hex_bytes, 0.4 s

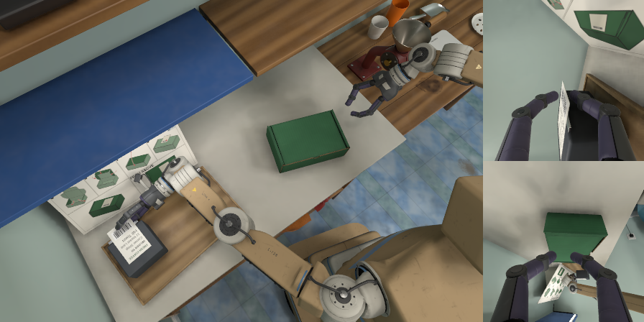R 354 883 545, -61 77 -19, 29 0 -96, 21, tips 0 -19 146, 0 19 146. L -345 939 180, -72 12 -68, 0 98 18, 17, tips 0 18 145, 0 -16 146. Base. Camera 1874, 0 93 38, 100 0 0

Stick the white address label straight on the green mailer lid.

800800800800800800D348008008008008008007FD7F8805800800800EB38007C17FF8008487FE800800800
